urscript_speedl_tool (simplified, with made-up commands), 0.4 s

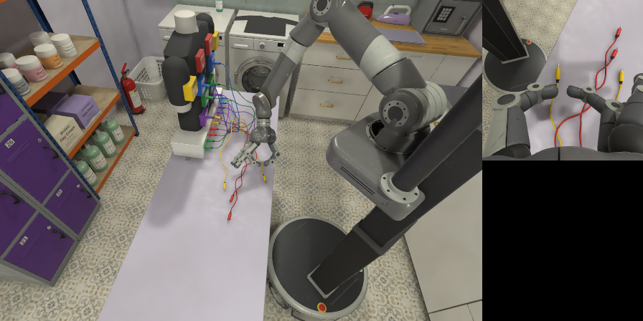R 122 835 677, 1 78 -62, -97 -15 -21, 14, tips 0 -20 158, 30 124 157, 0 17 160, -30 125 157. Base. Camera 887, 3 76 64, 100 -3 0

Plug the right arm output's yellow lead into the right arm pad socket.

speedl(in_tool([0.005, -0.009, 0.054, 0.00, 0.00, 0.00]), a=5)
rq_move(232)
set_thumb([0.000, 0.000, 0.000])
set_index([0.000, 0.000, 0.000])
set_middle([0.000, 0.000, 0.000])
set_ring([0.000, 0.000, 0.000])
set_base([0.000, 0.000, 0.000])
